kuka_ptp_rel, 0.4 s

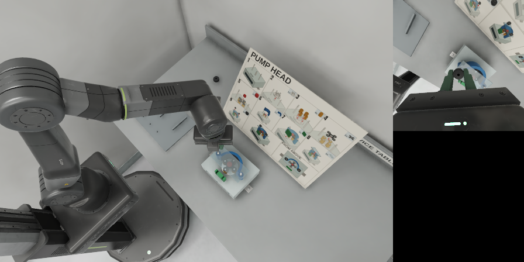R joints 22 35 84 0 61 -65, 493 -248 158, 0 1 -100, 68 -73 0, 24. Torso joints 487. Camera 347 -483 941, 16 37 -91, 72 -68 -15

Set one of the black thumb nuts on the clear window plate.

PTP_REL {A1 1.00, A2 0.58, A3 0.55, A4 -0.46, A5 -1.42, A6 -2.54}
GRIP(0.0)
